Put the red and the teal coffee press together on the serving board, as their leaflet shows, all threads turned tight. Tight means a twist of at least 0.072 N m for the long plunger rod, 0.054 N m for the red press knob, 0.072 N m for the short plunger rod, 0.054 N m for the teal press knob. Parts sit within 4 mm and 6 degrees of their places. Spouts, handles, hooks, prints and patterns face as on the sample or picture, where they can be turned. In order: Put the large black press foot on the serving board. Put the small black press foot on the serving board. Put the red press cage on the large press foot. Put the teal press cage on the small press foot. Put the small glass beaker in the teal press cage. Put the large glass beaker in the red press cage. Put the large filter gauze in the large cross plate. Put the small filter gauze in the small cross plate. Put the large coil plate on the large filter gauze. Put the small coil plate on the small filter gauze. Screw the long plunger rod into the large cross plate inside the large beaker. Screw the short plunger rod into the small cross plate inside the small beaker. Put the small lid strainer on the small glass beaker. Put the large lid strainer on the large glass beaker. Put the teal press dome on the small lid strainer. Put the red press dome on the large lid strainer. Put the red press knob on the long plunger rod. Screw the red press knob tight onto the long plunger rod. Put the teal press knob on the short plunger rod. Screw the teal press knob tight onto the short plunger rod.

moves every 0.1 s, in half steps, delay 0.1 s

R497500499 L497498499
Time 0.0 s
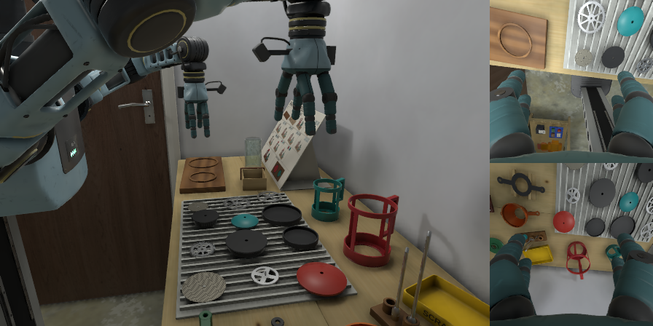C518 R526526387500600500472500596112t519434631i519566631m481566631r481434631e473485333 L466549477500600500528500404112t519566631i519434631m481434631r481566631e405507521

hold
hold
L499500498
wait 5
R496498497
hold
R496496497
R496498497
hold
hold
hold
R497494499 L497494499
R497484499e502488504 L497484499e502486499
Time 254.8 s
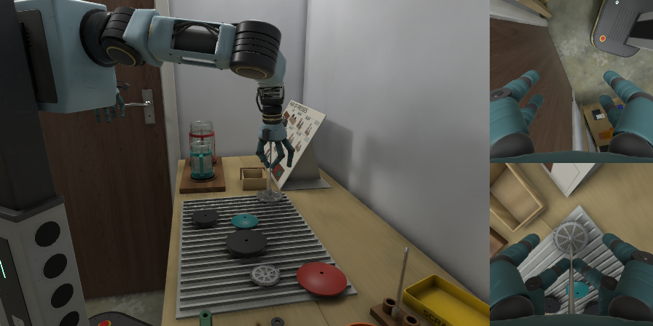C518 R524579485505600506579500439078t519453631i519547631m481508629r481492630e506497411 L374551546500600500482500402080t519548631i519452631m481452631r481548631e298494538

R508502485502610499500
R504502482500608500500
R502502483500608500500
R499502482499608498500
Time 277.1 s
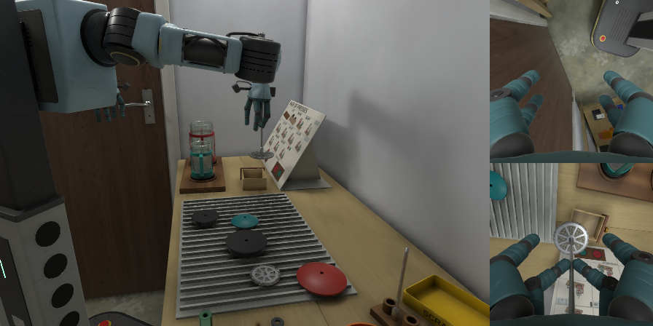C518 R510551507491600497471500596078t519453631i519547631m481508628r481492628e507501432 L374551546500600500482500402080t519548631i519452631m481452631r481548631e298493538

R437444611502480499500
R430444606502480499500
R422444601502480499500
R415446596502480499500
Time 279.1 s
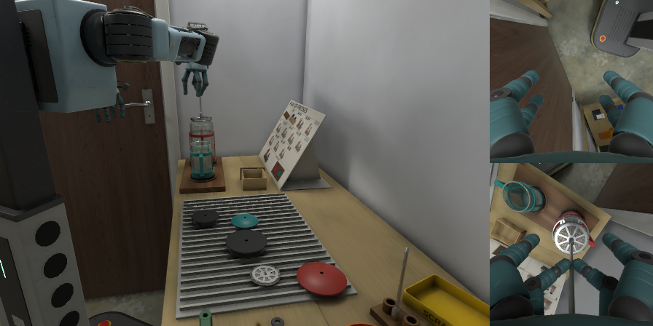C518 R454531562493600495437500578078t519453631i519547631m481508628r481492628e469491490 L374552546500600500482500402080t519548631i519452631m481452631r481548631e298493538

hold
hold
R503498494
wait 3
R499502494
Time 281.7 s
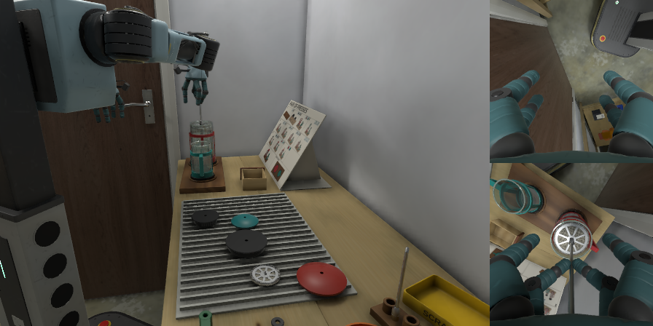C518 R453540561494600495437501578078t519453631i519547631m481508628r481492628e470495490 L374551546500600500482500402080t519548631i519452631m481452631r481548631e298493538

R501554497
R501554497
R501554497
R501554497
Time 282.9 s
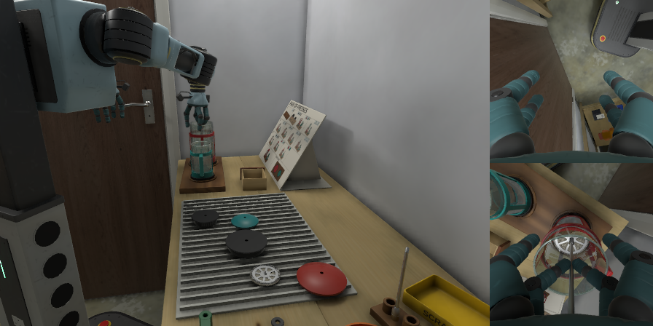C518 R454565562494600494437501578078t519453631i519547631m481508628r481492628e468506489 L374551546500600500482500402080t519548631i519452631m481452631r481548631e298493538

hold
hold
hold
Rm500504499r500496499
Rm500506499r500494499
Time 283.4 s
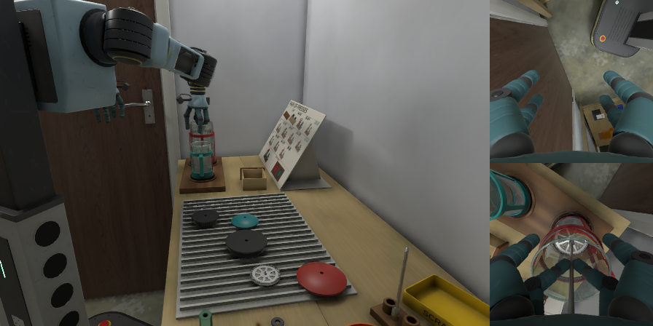C518 R454566562494600494437501578078t519453631i519547631m481508628r481492628e467507489 L374551546500600500482500402080t519548631i519452631m481452631r481548631e298493538

Rm500506499r500494499
Rm500508500r500492500
Rm500504502r500496502
Rm500501503r500500503
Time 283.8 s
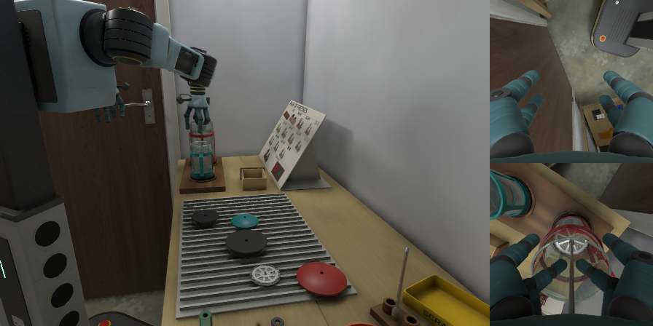C518 R454566562494600495437501578078t519453631i519547631m481515627r481485627e468507489 L374551546500600500482500402080t519548631i519452631m481452631r481548631e298493538

Rm500498502
Rm500499502r500501502
Rm500499501
hold
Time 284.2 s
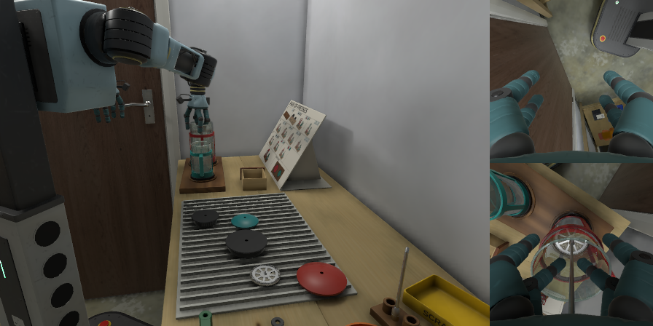C518 R454566562494600494437501578078t519453631i519547631m481516631r481484631e468507489 L374551546500600500482500402080t519548631i519452631m481452631r481548631e298493538

hold
R501468497
R501432497
R501404497
R500394496
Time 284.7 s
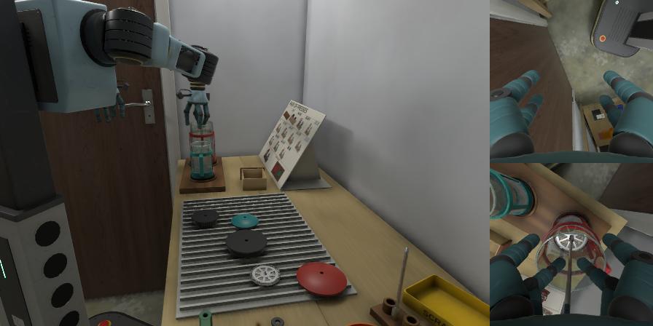C518 R454560562494600494437501578078t519453631i519547631m481515631r481484631e468505489 L374552546500600500482500402080t519548631i519452631m481452631r481548631e298493538

R499392494
R499400494
R498430496
R499464498
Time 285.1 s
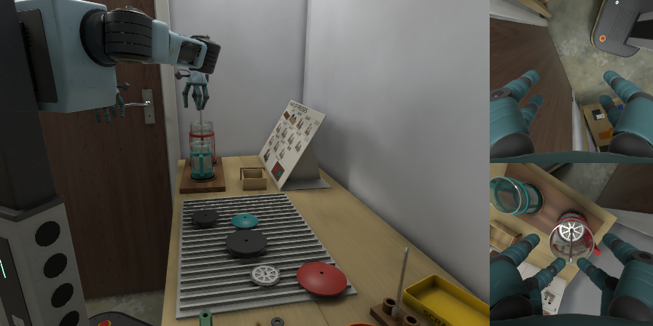C518 R454542562494600495437500578078t519453631i519547631m481515631r481484631e471497489 L374551546500600500482500402080t519548631i519452631m481452631r481548631e298493538

R501488497
hold
hold
R503470494500496500500t500506500i500495500m500514500r500487500
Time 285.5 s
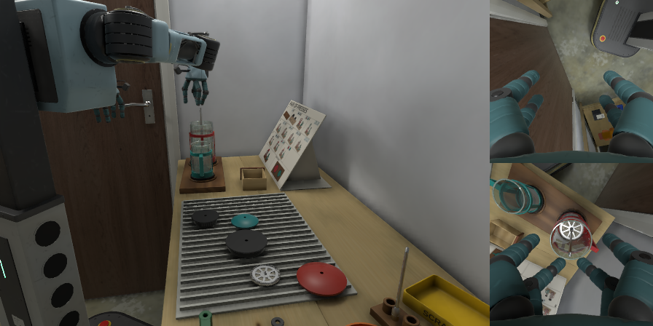C518 R453539562494600494437501578078t519453631i519547631m481515631r481484631e470495490 L374552546500600500482500402080t519548631i519452631m481452631r481548631e298493538

R510444485503490501500t500512500i500489500
R533438460503472501500t500512500i500489500m500511500r500489500
R557454433505456502500t500512500i500489500
R578474413505440502500t500502500i500497500m500498500r500502500e602490427
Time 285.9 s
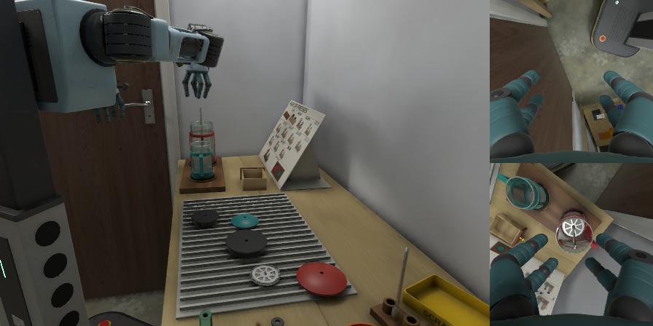C518 R456531558494600495430500571057t519464631i519537631m481528631r481472631e473492488 L374552546500600500482500402080t519548631i519452631m481452631r481548631e298493538

R588490403505430502500t500509498i500484497m500484496r500516496e605484412
R588498398505422502500t500503500i500495500m500501500r500499500
R588500398504416503500t500503500i500495500m500500499r500500499
R587500399503412501500t500499501i500502501m500509502r500491502
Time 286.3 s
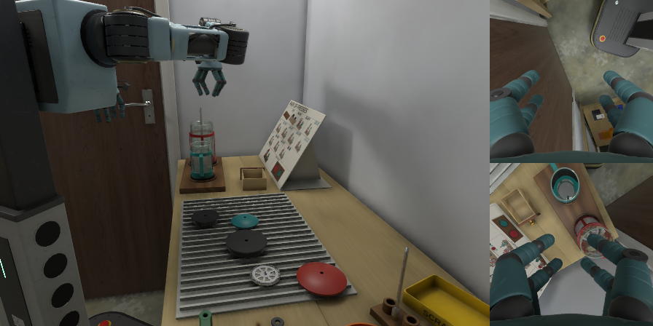C518 R471529543495600498407496536040t519471631i519528631m481522630r481478630e491491474 L374551546500600500482500402080t519548631i519452631m481452631r481548631e298494538

R587500399504410500500r500495501
R587500399504410500500m500504501
R587500401504410500500r500498500
R589502400504412498500
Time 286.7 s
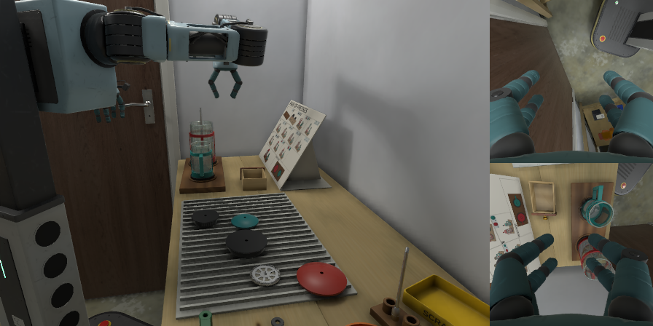C518 R486529526496600499401496483042t519471631i519529631m481529631r481472631e503492456 L374551546500600500482500402080t519548631i519452631m481452631r481548631e298494538

R587500401504414498500
R587500401504420498500
R584500403504428498500
R579498410503440496500
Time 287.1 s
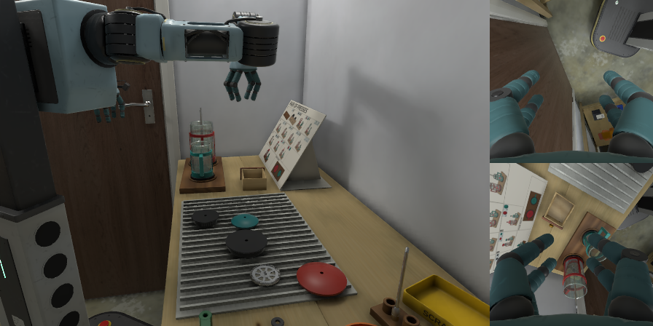C518 R502530509497600501422498438042t519471631i519529631m481529631r481471631e508492436 L374551546500600500482500402080t519548631i519452631m481452631r481548631e298494538

R567498421501452497500
R544500447499470498500
R520500473499484498500
hold
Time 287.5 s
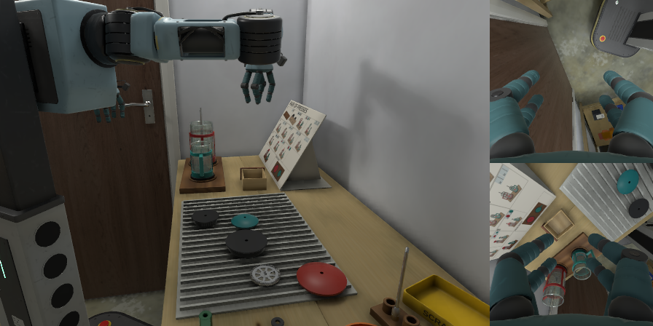C518 R513530497498600501441500419042t519471631i519529631m481529631r481471631e508491422 L374551546500600500482500402080t519548631i519452631m481452631r481548631e298494538

hold
R497498499
hold
hold
hold
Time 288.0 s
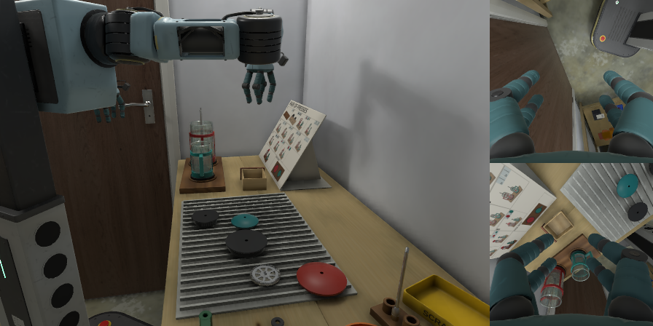C518 R513530497498600501442500418042t519471631i519529631m481529631r481471631e508491421 L374551546500600500482500402080t519548631i519452631m481452631r481548631e298494538

R496498502
hold
hold
hold
hold
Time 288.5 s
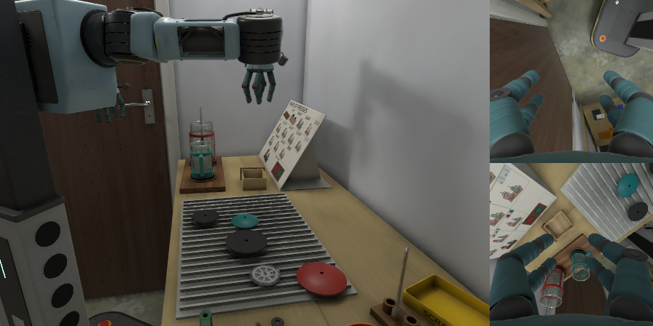C518 R513529497498600501442500419042t519471631i519529631m481529631r481471631e508491422 L374551546500600500482500402080t519548631i519452631m481452631r481548631e298494538

B498498495
B492494482
B483489465
B476484450
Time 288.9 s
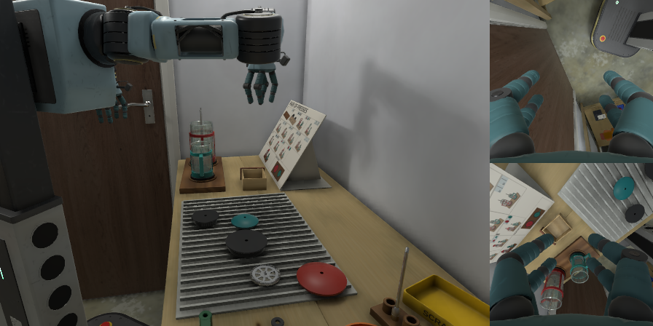C518 R515530491499600500439499421042t519471631i519529631m481529631r481471631e508491417 L378552545500600500479500402080t519548631i519452631m481452631r481548631e301494538

B472481441
B471480439
B473482444
B479486456
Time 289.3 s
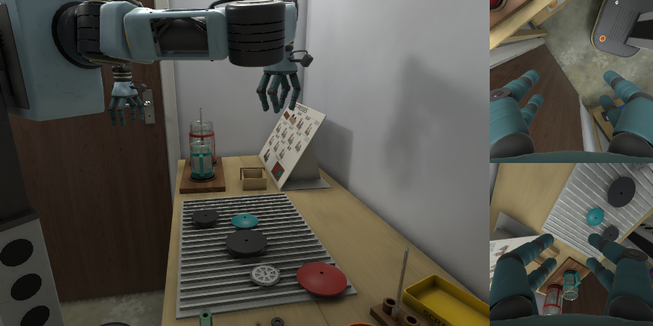C518 R524529449499600501426500433042t519471631i519529631m481529631r481471631e504491382 L399551526500600501462500408080t519548631i519452631m481452631r481548631e320494536

B487491472
hold
hold
hold
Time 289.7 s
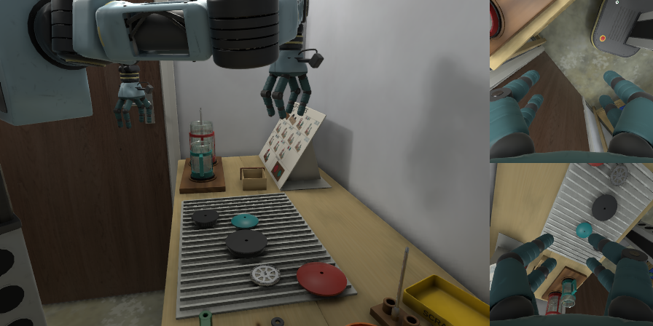C518 R525529434499600502422500438042t519471631i519529631m481529631r481471631e500491363 L406551519500600501455500411080t519548631i519452631m481452631r481548631e331494533

hold
hold
hold
hold
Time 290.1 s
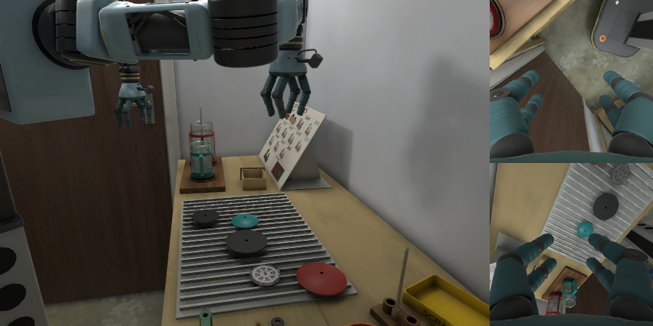C518 R525529435499600501422500438042t519471631i519529631m481529631r481471631e500491364 L406551520500600500456500410080t519548631i519452631m481452631r481548631e330494534

hold
hold
hold
hold
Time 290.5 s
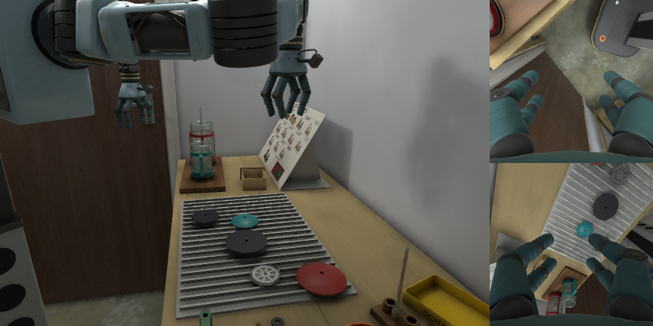C518 R525530435499600501422500438042t519471631i519529631m481529631r481471631e500491364 L406552520500600500456500410080t519548631i519452631m481452631r481548631e331494534

R510510472502488499500
R525522446502474499500
R540534417501458497500
R546540400501444497500
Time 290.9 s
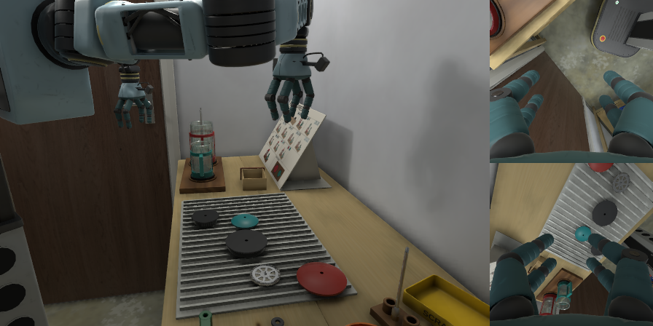C518 R528532429499600502428500431042t519471631i519529631m481529631r481471631e499491361 L406551520500600500456500410080t519548631i519452631m481452631r481548631e330494534

R551544393503432496500
R552544390502426495500
R552544390502420495500
R552544390501416493500
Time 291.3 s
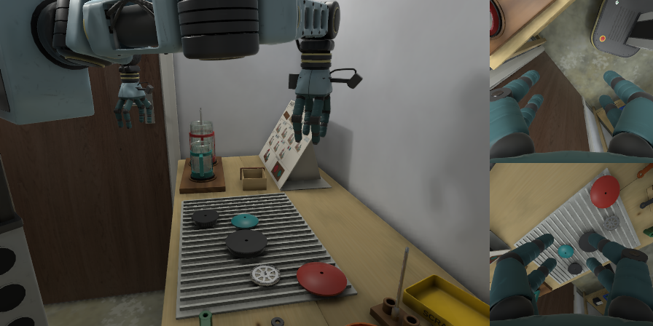C518 R537540411500600503461503408042t519471631i519529631m481529631r481471631e492489349 L406551520500600500456500410080t519548631i519452631m481452631r481548631e330494534

R552544390502412492500
R554546389502410492500
R553546387500410491500
R551544388500412491500
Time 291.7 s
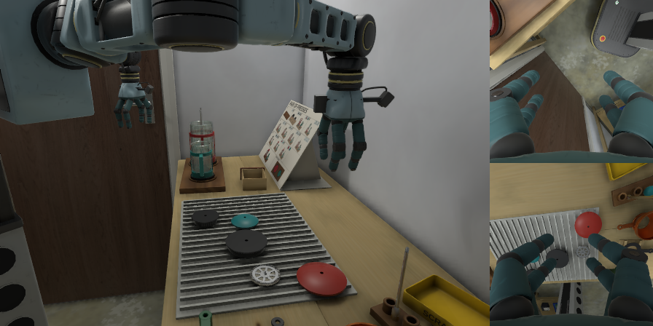C518 R547548392501600505512505401042t519471631i519529631m481529631r481471631e487487343 L406551520500600500456500410080t519548631i519452631m481452631r481548631e330494534

R551544388500416491500
R552544390500420491500
R551544393498428492500
R548540399498436492500
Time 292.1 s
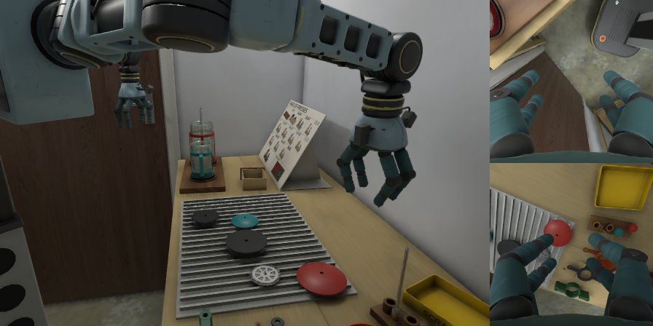C518 R557556373503600507558504419042t519471631i519529631m481529631r481471631e485486341 L406551520500600500456500410080t519548631i519452631m481452631r481548631e330494534

R540534415498448492500
R532528433499462494500
R518516458498478496500
R507506480499490498500
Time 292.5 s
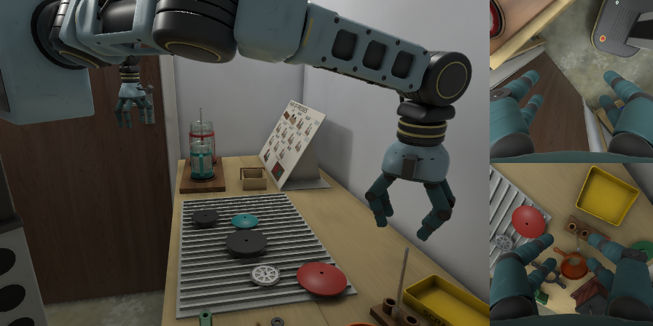C518 R564562358504600507579501439042t519471631i519529631m481529631r481471631e488488344 L406551520500600500456500410080t519548631i519452631m481452631r481548631e330494534

R502500495499496498500
hold
hold
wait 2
R496498502
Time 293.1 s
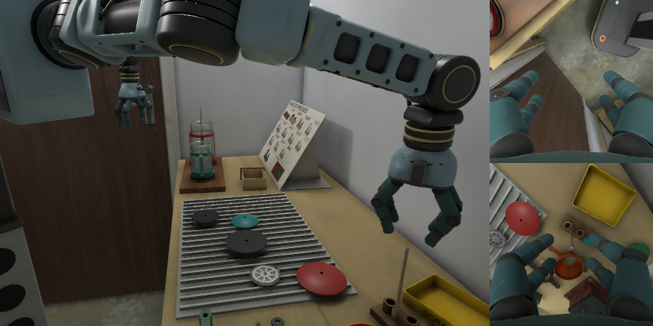C518 R565563357505600507581500441042t519471631i519529631m481529631r481471631e489489345 L406551520500600500456500410080t519548631i519452631m481452631r481548631e330494534

hold
R496498502
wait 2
R500506504
R504516507
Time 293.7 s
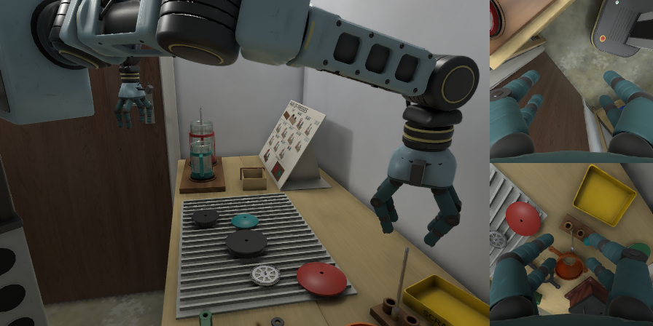C518 R565563357505600507581500441042t519471631i519529631m481529631r481471631e489489345 L406551520500600500456500410080t519548631i519452631m481452631r481548631e331494534

R504522507
R503526505
R499538503
R498552501
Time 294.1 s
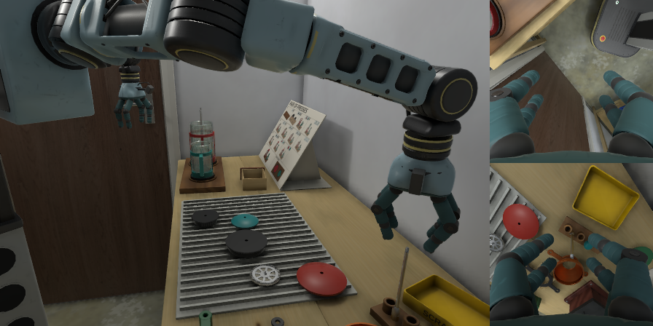C518 R566567358504600507581500441042t519471631i519529631m481529631r481471631e490491346 L406551520500600500456500410080t519548631i519452631m481452631r481548631e331494534

R497562499
R498566501
R496568502
R496566500
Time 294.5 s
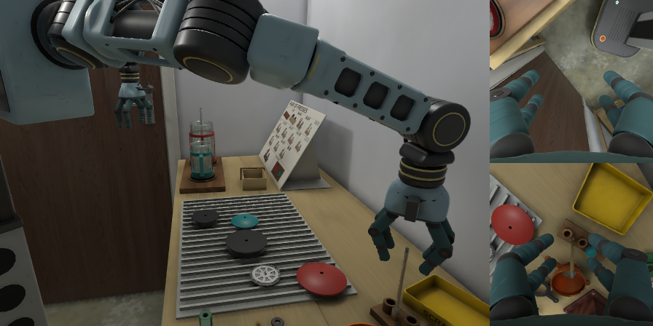C518 R566579358504600507581501441042t519471631i519529631m481529631r481471631e492494350 L406551520500600500456500410080t519548631i519452631m481452631r481548631e330494534

R496566497
R497562499
R497544499
hold
